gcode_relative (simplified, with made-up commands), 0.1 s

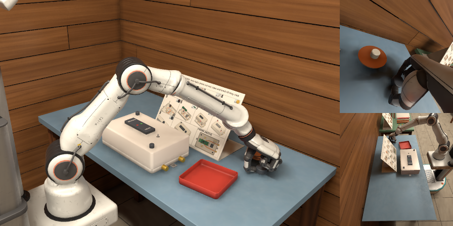R 712 -343 2, 0 0 -100, 76 -65 0, 18, tips 24 40 154, 25 96 156, 9 64 89, -15 61 79, -31 60 73. Base. Camera -384 -929 787, 64 65 -41, 72 -70 2

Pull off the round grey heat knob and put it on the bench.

G91 G1 X0.1 Y0.4 Z-2.3 A0.0 B0.0 C0.0 S3.3
